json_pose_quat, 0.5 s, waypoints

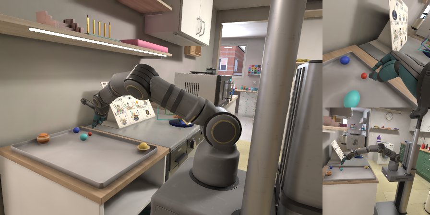R 687 -108 60, 48 14 -87, 28 -96 0, 2, tips 12 29 105, 13 50 105, 6 37 62. Base. Camera -47 571 348, 46 -87 -18, -88 -48 5
{"arm": {"position": [0.687, -0.108, 0.060], "rotation": [0.036, -0.957, -0.135, -0.253], "gripper": 0.002, "thumb": [0.012, 0.029, 0.105], "index": [0.013, 0.050, 0.105], "middle": [0.006, 0.037, 0.062]}, "base": [0.000, 0.000, 0.000]}

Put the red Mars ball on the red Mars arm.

{"arm": {"position": [0.695, -0.104, 0.065], "rotation": [0.008, -0.941, -0.338, -0.027], "gripper": 0.008, "thumb": [0.013, 0.024, 0.105], "index": [0.013, 0.054, 0.105], "middle": [0.005, 0.036, 0.062]}}
